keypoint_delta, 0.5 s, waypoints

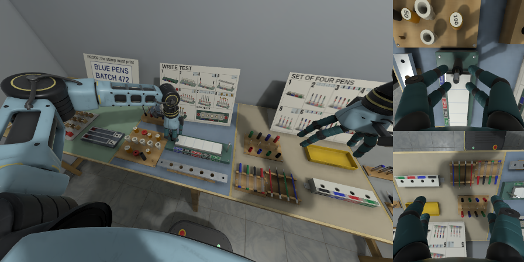R 381 312 216, 0 100 0, -97 0 26, 112, tips 19 -66 131, 19 66 131, -19 66 131, -19 -66 131. L -104 499 393, -2 100 -3, 26 3 96, 34, tips 19 25 131, 19 -26 131, -19 -22 131, -19 22 131. Base. Head 15 50. Camera 567, 0 77 64, 100 0 0

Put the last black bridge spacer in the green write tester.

R500500500i500500500m500500500r500500500 L499473500500499496503500504t500499500i500501500m500498500r500501500 B500500500 E500500
